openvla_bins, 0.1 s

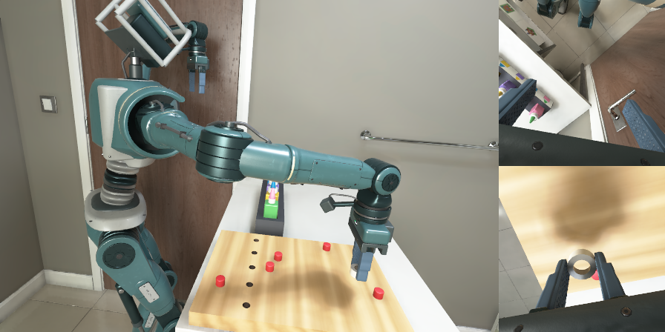R 234 219 598, -6 95 29, 11 -28 95, 33. L -205 -299 1091, -7 95 29, -47 -29 83, 110. Base. Camera 479, 7 -95 -29

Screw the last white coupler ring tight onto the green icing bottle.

120 119 142 129 116 123 60 128 128 128 128 128 128 255 128 128 128
